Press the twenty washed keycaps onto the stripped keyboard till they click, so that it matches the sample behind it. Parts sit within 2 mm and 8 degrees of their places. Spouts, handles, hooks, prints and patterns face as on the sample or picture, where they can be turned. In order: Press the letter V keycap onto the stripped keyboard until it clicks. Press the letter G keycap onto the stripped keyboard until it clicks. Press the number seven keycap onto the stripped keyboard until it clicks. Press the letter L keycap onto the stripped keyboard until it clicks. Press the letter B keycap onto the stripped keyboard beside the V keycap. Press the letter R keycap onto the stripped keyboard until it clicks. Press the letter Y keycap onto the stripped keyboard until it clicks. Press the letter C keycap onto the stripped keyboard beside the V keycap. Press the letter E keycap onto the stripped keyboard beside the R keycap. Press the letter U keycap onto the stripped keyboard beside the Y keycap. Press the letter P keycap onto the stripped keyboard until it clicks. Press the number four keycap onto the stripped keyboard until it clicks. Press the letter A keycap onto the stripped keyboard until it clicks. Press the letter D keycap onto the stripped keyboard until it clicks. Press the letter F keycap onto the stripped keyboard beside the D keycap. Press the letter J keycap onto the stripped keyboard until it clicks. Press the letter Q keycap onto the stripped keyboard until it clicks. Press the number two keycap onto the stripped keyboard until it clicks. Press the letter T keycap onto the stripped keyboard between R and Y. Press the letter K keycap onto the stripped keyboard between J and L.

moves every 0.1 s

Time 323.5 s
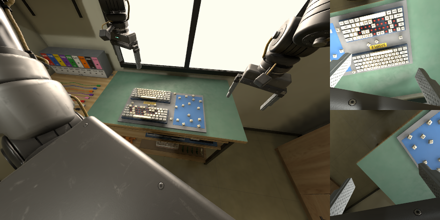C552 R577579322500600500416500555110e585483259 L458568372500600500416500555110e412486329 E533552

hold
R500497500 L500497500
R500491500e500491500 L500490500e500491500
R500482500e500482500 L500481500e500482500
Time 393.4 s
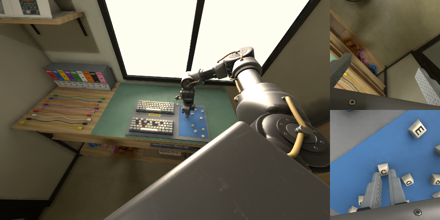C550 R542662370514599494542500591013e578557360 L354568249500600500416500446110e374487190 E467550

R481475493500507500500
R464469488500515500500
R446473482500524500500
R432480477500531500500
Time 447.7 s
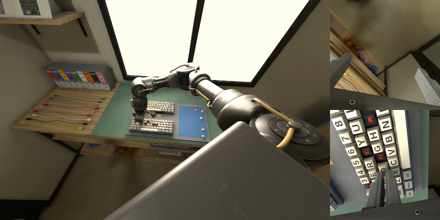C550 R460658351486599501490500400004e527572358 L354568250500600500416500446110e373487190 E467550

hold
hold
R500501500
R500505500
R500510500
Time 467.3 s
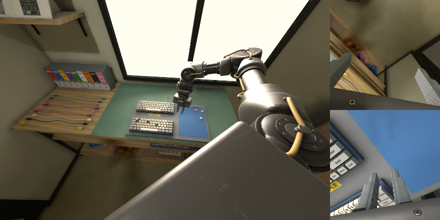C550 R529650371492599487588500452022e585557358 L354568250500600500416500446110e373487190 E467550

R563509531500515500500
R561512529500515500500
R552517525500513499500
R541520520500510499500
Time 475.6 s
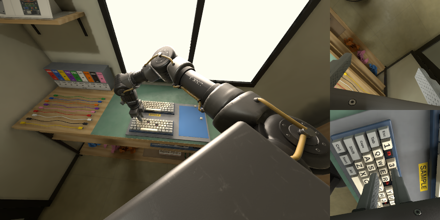C550 R463653358515599499511500599022e502553350 L354568250500600501416501446110e374487190 E467550

R565493505500504500500
R571494506499505500500
R571494506499504500500
R571494505500504500500e566488516
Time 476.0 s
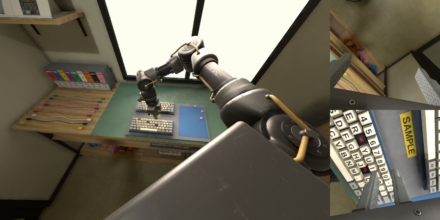C550 R486651359514599498517500599022e527549360 L354568249500600500416500446110e373487190 E467550

R572495504500504499500
R571497505500504499500
R571500505499504500500
R571502506499505500500
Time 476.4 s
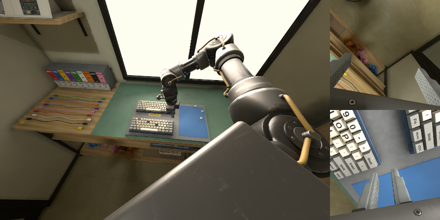C550 R514649362514599497522500598022e554546364 L354568250500600500416500446110e373487190 E467550

R572504505500505500500
R571505505500504499500e570508488
R571506505500504499500
R572509506500504499500
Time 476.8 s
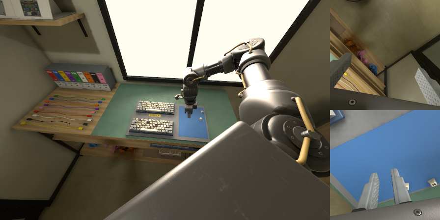C550 R546653364514599496529500596022e581549359 L354569250500600500416500446110e373487190 E467550

R569513505500504500500
R558516505500503500500e548516476
R545519504500503500500
R526518502
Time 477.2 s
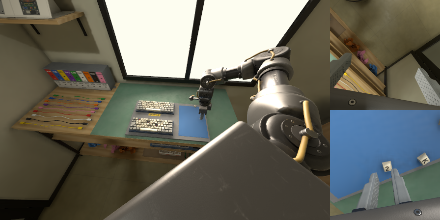C550 R567658366514599495533500594022e601553350 L354568250500600500416500446110e373487190 E467550

R511513501
R502508500
hold
hold
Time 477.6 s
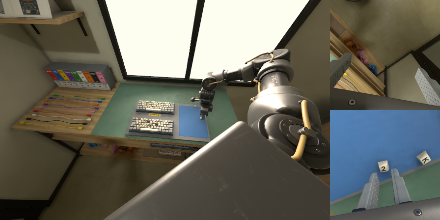C550 R569661366514599495533500594022e603555349 L354568250500600500416500446110e374487190 E467550

hold
R499505500
R499509500500501500500
R499508500
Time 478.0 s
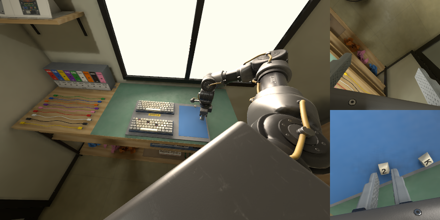C550 R568662366514599495533500594022e601555350 L354568250500600500416500446110e373487190 E467550

R500503500500501500487
hold
hold
R500500500
R500499500
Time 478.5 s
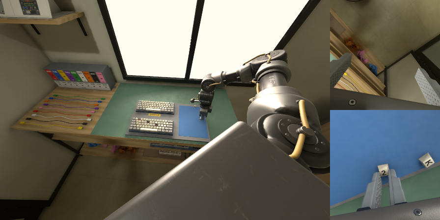C550 R568663366514599495534500594013e601556350 L354568250500600500416500446110e373487190 E467550

R499493500
R495485500500501500490
R481475499500505500500
R465470498500511500500
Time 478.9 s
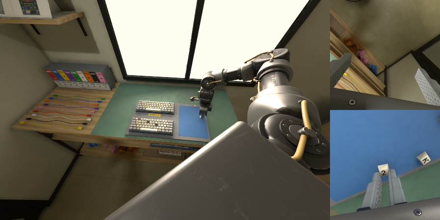C550 R566658366513599495536500593013e601554350 L354568250500600500416500446110e373487190 E467550

R447474497500517499500
R435482496500522499500
R427489495500524500500
R425492495500525500500
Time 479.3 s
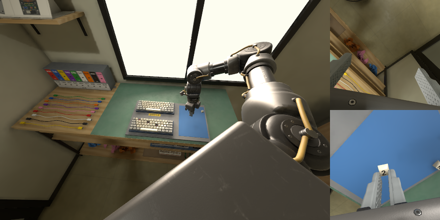C550 R542650364512599492560499580013e585551358 L354568250500600500416500446110e374487190 E467550

R427495495499525500500e437495518
R427496495500525501500e438494513
R427497496500525501500e439497508
R427500495500525500500
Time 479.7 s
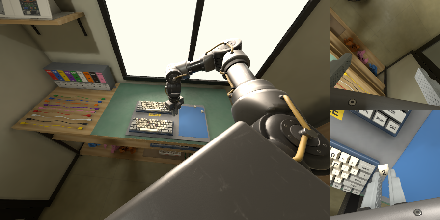C550 R513649362509599488583500556013e560551364 L354569250500600500416500446110e373487190 E467550

R426502496500525500500
R425505496500525500500
R426505496501525501500
R427506496501525501500
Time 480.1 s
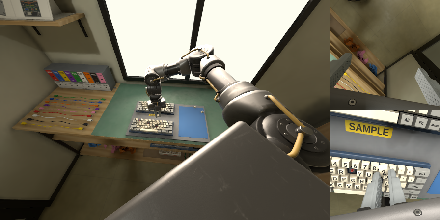C550 R488651361505599485596500529013e536557362 L354570249500600500416500446110e373488190 E467550

R429507496501524500500
R433507497500522500500
R448509497500518500500
R465510499501512501500
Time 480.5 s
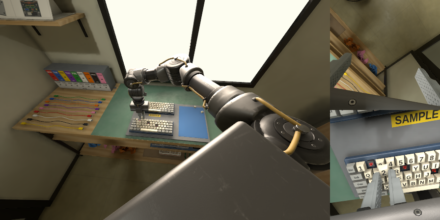C550 R461654359500599484600499498013e513562355 L354570250500600500416500446110e373488190 E467550

R484510500501506501500
R495507501
hold
hold
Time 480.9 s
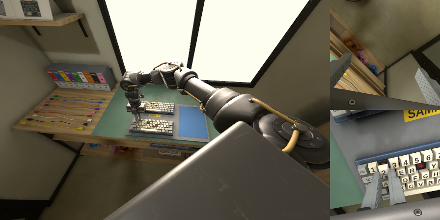C550 R454657359498599485599500490013e509565352 L354570250500600500416500446110e373488190 E467550

hold
R500500500
hold
R500501501
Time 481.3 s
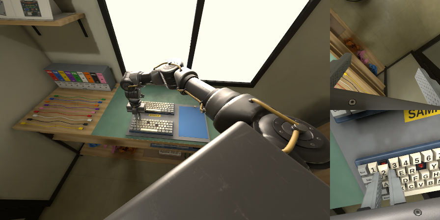C550 R454657359498599485600500490013e509565353 L354570250500600500416500446110e373488190 E467550

R500504501
R500506501
R500506500
hold
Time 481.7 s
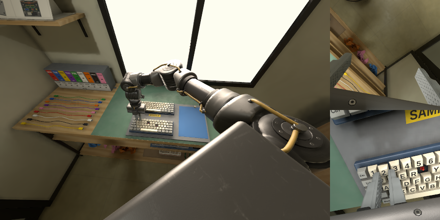C550 R454659360498599485600500490013e508566352 L354570250500600500416500446110e373488190 E467550

R500502500
R500501500500499501510
R500500500500499501506
R500500500500500500500
